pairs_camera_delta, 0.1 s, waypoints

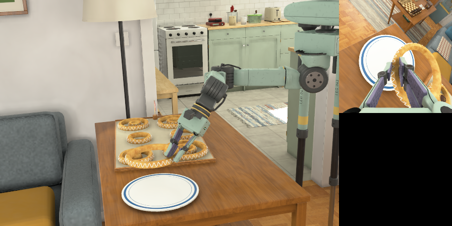R 15 132 1272, -53 85 -9, -79 -45 42, 17. Base. Camera 614, -5 -96 -29

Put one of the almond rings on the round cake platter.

position x=+14 y=+28 z=-42 rotation rx=-0.2 ry=-0.6 rz=+0.2 grip=-4 | base forward=+0 left=+0 turn_left=+0.0
